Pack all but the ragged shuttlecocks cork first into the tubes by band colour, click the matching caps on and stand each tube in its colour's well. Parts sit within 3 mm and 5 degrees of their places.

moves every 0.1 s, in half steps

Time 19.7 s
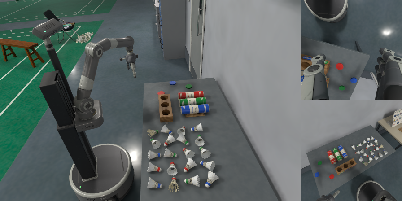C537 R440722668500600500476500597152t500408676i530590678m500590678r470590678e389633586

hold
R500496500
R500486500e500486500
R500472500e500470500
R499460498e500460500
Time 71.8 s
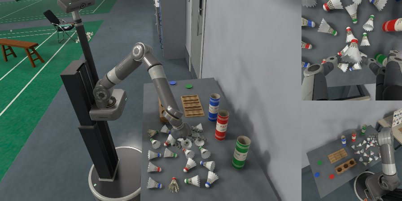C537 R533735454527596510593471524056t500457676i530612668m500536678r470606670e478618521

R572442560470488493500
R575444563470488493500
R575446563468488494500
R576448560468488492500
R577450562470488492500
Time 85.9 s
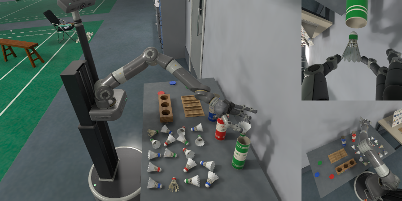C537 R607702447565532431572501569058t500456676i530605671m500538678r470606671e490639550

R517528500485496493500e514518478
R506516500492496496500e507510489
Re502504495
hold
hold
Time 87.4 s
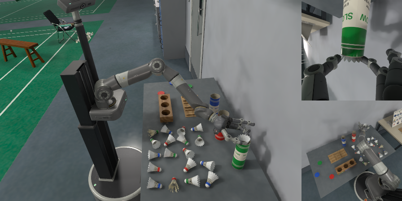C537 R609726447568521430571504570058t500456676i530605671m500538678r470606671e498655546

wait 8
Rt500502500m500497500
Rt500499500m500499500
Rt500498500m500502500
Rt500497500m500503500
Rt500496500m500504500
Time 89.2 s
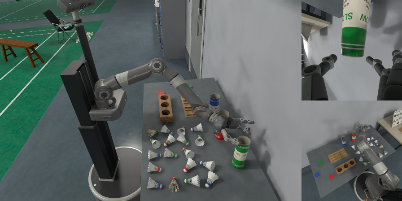C537 R609726447568521430571504570090t500443676i530619662m500555679r470619662e498655546

R500498500r500505496
Ri500502498
R500498500r500501499
R500498500i500501499
R496482501507500502500r500501499
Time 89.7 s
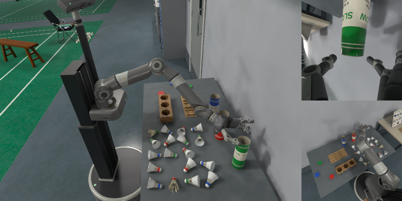C537 R609725447568521430571504570091t500442676i530624657m500556678r470623659e498655546

R490454501517502507500r500502498e480440498
R466452506525504512500r500503497
R431482516531504517500
R410512521536504517500
R404530521536504517500
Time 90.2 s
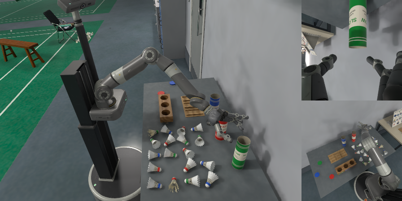C537 R596720451563544436573495568091t500442676i530625657m500556678r470622659e488632543

R405540520536504517500
R409546519536506519500
R411548518536506519500
R413552518536504519500
R412556516536504519500
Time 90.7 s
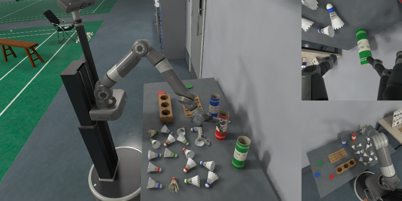C537 R571732456551572453577486562091t500442676i530625657m500556678r470622659e477617534

R414558515536506519500e482480462
R417560516536506517500e487486456
R417564516536504517500e492496454
R423568516536504519500e502506451
R428572512536504519500e509518446
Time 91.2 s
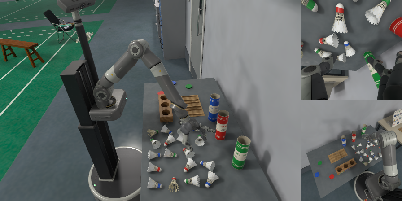C537 R548749462537590477582480553091t500442676i530625657m500556678r470622659e474613522

R444576509533504516500
R465572504528504514500
R485552501520502510500
R496528501512500504500
R497510499505500502500
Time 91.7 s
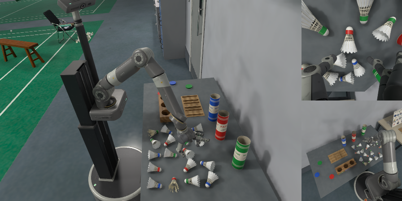C537 R540764463527596497586478546091t500442676i530625657m500556678r470622659e479621512

R497502499
hold
hold
hold
R498528501t500507500m500492500r500502498
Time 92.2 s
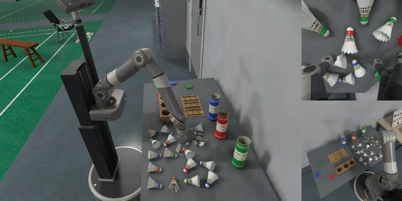C537 R540765463526597497586478546091t500442676i530625657m500556678r470622659e479622512

R499554503t500511500m500489500
R501558502t500511500m500489500
R501544502t500511500m500488500r500503497
R498524501t500511500m500488500
Rt500512500m500488500
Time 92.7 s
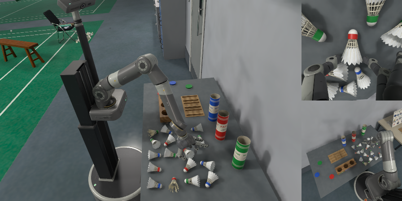C537 R540777463526597498586478546060t500457676i530625657m500540679r470621660e483629508

Rt500508500m500493500
Rt500502499i500498502m500495498r500503497
Ri500493506m500492498r500499501
Rt500502499i500493506r500497503
Ri500492506r500496503
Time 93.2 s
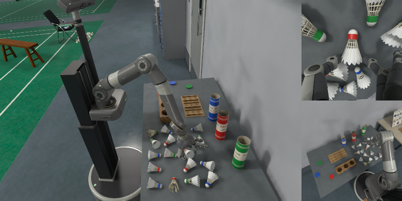C537 R540777464526597498586478546059t500457676i530619662m500539678r470618663e483629507

Ri500492506m500494499r500496503
Ri500492506r500496503
Ri500492505r500495503
R500494500
R500466500497498497500i500496502r500496502
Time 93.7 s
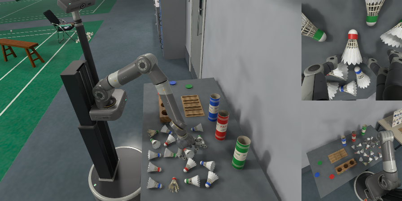C537 R540775463526596497586478546059t500457676i530607670m500539678r470611668e483629508

R501434502495494491500i500497502r500495503e464446506
R507414508490488484500e444430496
R515410512486482479500e429428485
R521416518486480477500
R524424521488480477500
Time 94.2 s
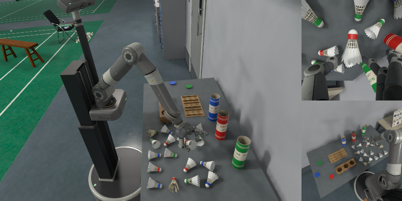C537 R544752467543590492574470561059t500457676i530605671m500539678r470607670e467612505

R523442517490484482500
R516462509493490487500
R514474510495492491500
R512476509495492493500e474492481
R512476509497494492500e488490502
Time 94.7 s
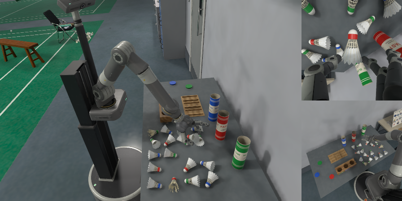C537 R548742470553584491564467569059t500457676i530605671m500539678r470607670e455606497

R512476511497494491500e498488520
R517470511494490489500e503486539
R526452519490486484500
R535436526486482479500
R542426528485480476500
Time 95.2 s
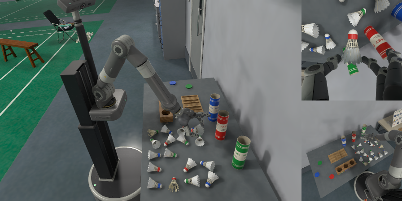C537 R555729475566575492550465579059t500457676i530605671m500539678r470607670e455601508

R544428529484478474500
R547430532483478474500
R550430533483480474500
R550430535484478474500
R550432535484478474500
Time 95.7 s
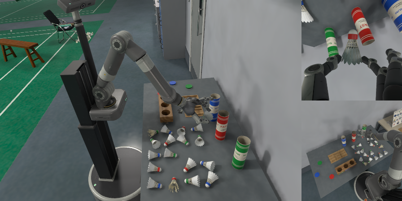C537 R569709485583555497523469592059t500457676i530605671m500539678r470607670e452598517

R553436537484478474500
R556440540484478474500
R560444538484478474500
R563450540484478474500
R566462545486478473500
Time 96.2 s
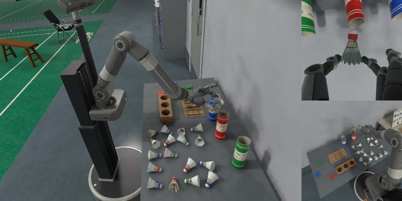C537 R586693496594534509497481598059t500457676i530605671m500539678r470607670e456600518

R570478548486478473500
R561516542484478474500
R547554530484480474500
R526568514488482477500
R510562503492486482500
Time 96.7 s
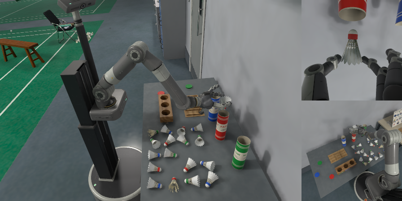C537 R598702505596515524476497597059t500457676i530605671m500539678r470607670e473614514

R498538501493492487500
R497518499
R500506500499498498500
hold
hold
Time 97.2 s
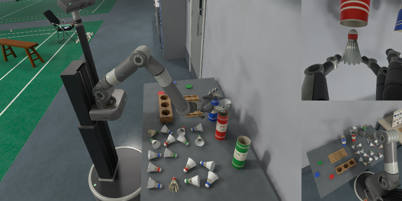C537 R598705505596512527473501596059t500457676i530605671m500539678r470607670e477619511

hold
R498526501501500497500
R497554499
R499570498
R500568500
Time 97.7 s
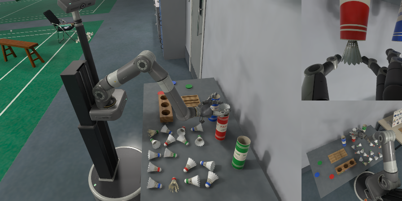C537 R598717505596510527473500596059t500457676i530605671m500539678r470607670e481626509

R498556501
R500540500
R500524500
R498514501
hold
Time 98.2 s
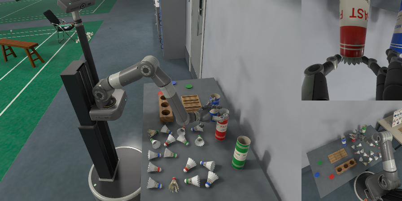C537 R598725505596510527473500596059t500457676i530605671m500539678r470607670e486633506

hold
R500500500
hold
Rt500503499m500496499r500499501
Rt500501500m500499500r500499500
R500498500t500499500m500501500r500500499
Rt500498500m500502500r500501499
Rt500496500m500503500
Rt500495500m500504500r500501500
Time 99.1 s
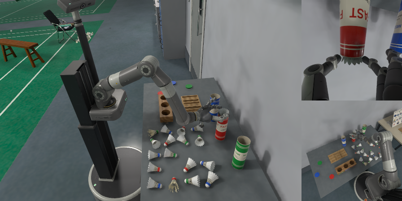C537 R598725505596510527473500596063t500455676i530605671m500541678r470607670e486633507

Rt500488500i500509494m500512500r500508495
Rt500488500i500514490m500514500r500511492
Ri500515489r500513491
Ri500511491r500510493
Ri500507494r500507495
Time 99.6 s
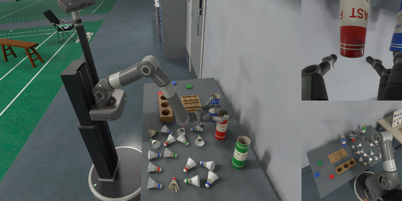C537 R598725505596510527473500596090t500443676i530620661m500555678r470621660e486633507

Ri500504497r500503497
Ri500503498
Rr500502498
Rr500503497
R500498500r500503497
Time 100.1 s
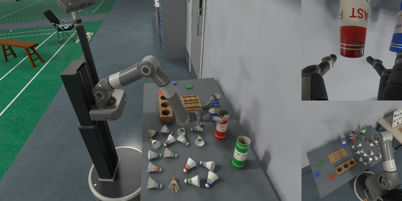C537 R598725505596510527473500596091t500442676i530625657m500556678r470621660e486633507

R500492500r500505496
R497470499497496510500
R491452493492490520500
R470460470488488527500r500503497
R449486446487488530500
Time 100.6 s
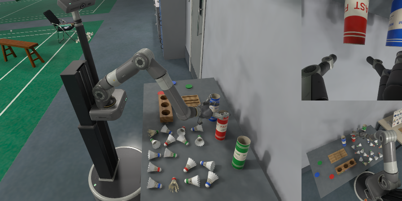C537 R594718501591526532467502594091t500442676i530625657m500556678r470623658e480623510

R440508436488486532500
R438522437488484534500r500503497e483482495
R441530440487484534500
R442534444486484532500
R442536442488486532500
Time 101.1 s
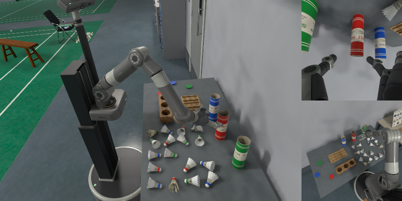C537 R577725484574555539453501588091t500442676i530625657m500556678r470622659e475618508

R444538441488486534500
R444540443487486534500
R445542445486484532500
R445544447488484532500
R448548448488486534500
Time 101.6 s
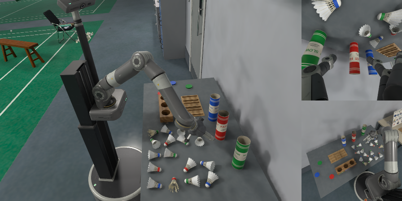C537 R561737469548578539442496581091t500442676i530625657m500556678r470622659e478623505

R451548449487486534500
R449550452486486532500
R449552452486486532500
R452556453486484532500
R458562458488484532500
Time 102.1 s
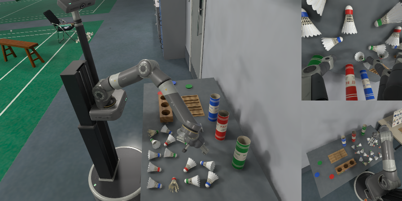C537 R547751455517593533433487573091t500442676i530625657m500556678r470622659e485635502

R462566463488486532500
R475562477488488527500
R490552491490490520500
R497534499494494513500
R500516500
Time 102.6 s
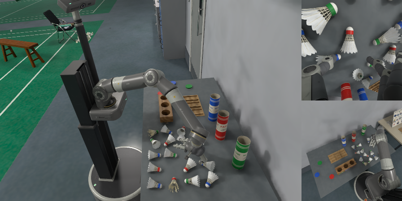C537 R542764450496596526430479569091t500442676i530625657m500556678r470622659e492650501

hold
hold
R497528499498500501500t500503500m500496500r500503497
R497554497t500511500m500489500
R499558496m500488500
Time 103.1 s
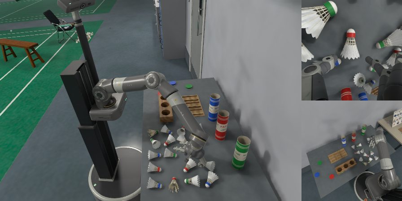C537 R541772450495597525431479569080t500447676i530625657m500550678r470622660e493654501

R499544496500500500500t500511500m500488500r500503497
R497524499t500511500m500488500
Rt500511500m500488500
Rt500512500m500488500
Rt500503500m500499500
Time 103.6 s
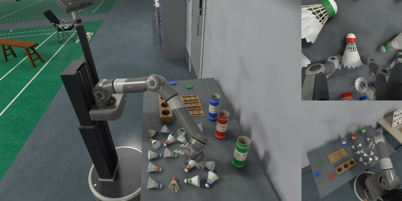C537 R541777449495597525431479569051t500461676i530625657m500535679r470621660e494658499

Rt500502499i500497502m500496498r500502498
Ri500493506m500495498r500499501
Rt500504499i500493506m500492498r500497503
R500500500t500505499i500492506r500496503
Ri500492506r500496503
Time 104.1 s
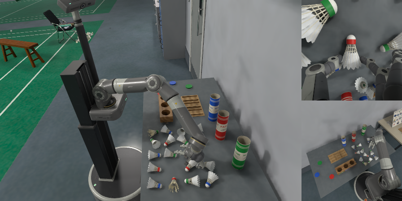C537 R541777449495597525431479569049t500461676i530616664m500533678r470617664e494658500

Ri500492506r500496503
Rt500503500i500495503m500496500
Rt500501500i500501499m500499500r500501500
R500498500t500499500i500505496m500501500
Rt500497500m500502500
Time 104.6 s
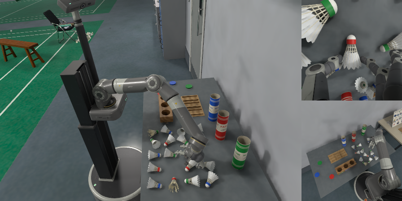C537 R541776449495597525431479569051t500461676i530613666m500534678r470616665e494658500

Rt500496500i500503498m500503500
Rt500495500m500504500r500501499
Rt500488500i500505497m500513500r500505496
Rt500483500i500507495m500519500r500508493
Rt500486500i500506495m500517500r500509492
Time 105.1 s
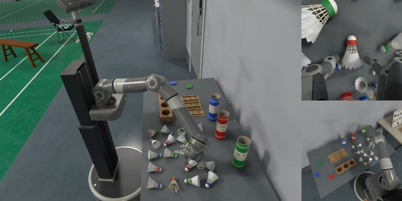C537 R541776449495597525431479569079t500447676i530621660m500550678r470618663e494658500

Ri500504496r500505496
Ri500503497r500505496
Ri500505496r500505496
Rr500504496
hold
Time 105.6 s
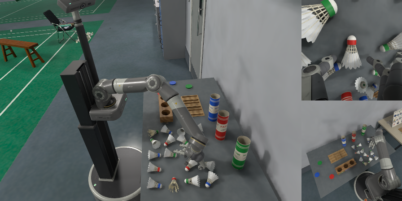C537 R541776449495597525431479569091t500442676i530624657m500556678r470622659e494658500

Ri500501499r500503497
R500498500
R500494500
R500476500r500505496
R500458500
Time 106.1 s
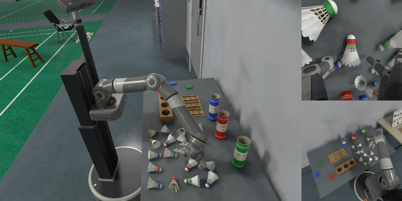C537 R541773449495597525431479569091t500442676i530625657m500556678r470624658e494656500

R500452500r500502498
R500456500
R500472500501500502500
R500486500
hold
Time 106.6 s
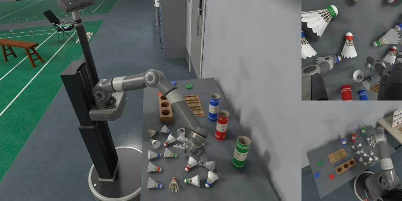C537 R541765449495597525431478569091t500442676i530625657m500556678r470625657e492651501

hold
hold
R500496483500512500500
R502492463502524499500
R502488451503532501500
R503488448504536501500
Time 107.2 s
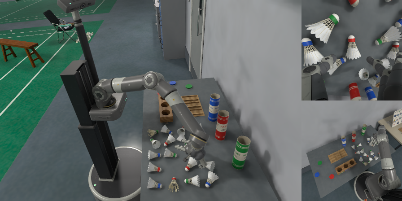C537 R542763443498596527443477579091t500442676i530625657m500556678r470625657e491652496

R503486448504536499500
R501484449502536499500
R503484448502536499500
R505486447502536499500
R502490446503536501500
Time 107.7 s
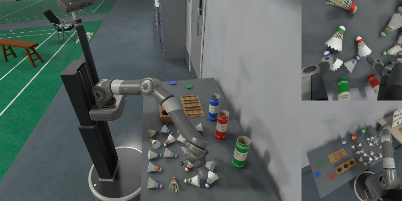C537 R543759428508596528473475593091t500442676i530625657m500556678r470625657e486656485

R502494446504536501500
R502506451504536499500
R502518457502536499500
R502526476502530499500
R500530494502522499500
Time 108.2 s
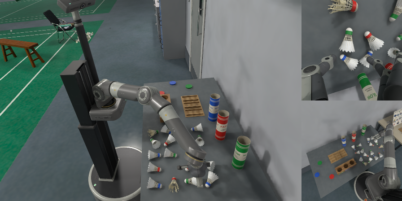C537 R544762416516595527506471596091t500442676i530625657m500556678r470625657e482662476

R500520500499514498500
R500508500
R500502500500502500500
hold
hold
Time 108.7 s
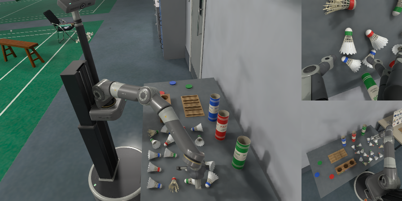C537 R544765416519595526512471595091t500442676i530625657m500556678r470625657e483663476

hold
R500526500t500508500m500492500
R500552500498500501500t500511500m500488500
R500558500498502501500t500511500m500488500
R502542499t500511500m500488500
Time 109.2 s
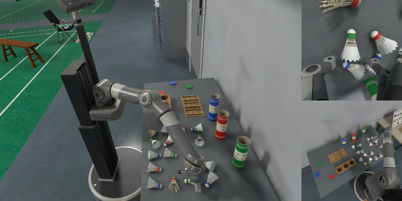C537 R544775416518595526513472595070t500451676i530625657m500545678r470625657e484668476

R499524498t500511500m500488500
Rt500512500m500488500
Rt500500499m500497500
Rt500501499i500496503m500493498r500495504
Ri500493506m500492498r500493506
